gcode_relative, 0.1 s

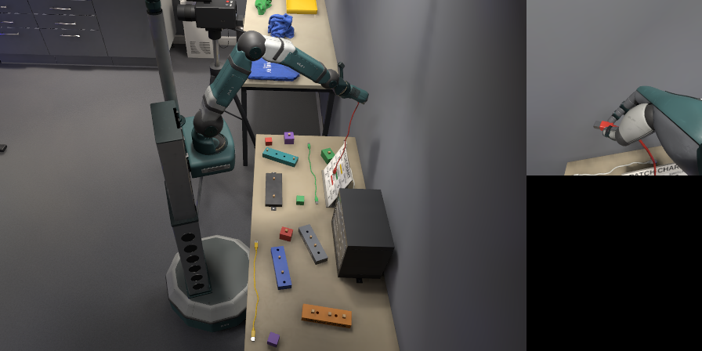R 720 37 432, 42 52 -74, 72 -69 -7, 1, tips 15 36 124, 16 58 125, 7 45 62. Base. Camera -80 -1186 1423, 20 66 -73, 96 -28 2

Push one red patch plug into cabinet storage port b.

G91 G1 X0.0 Y0.0 Z0.0 A0.0 B0.0 C0.0 S0.0
M100 (base) 4.1 0.0 0.0
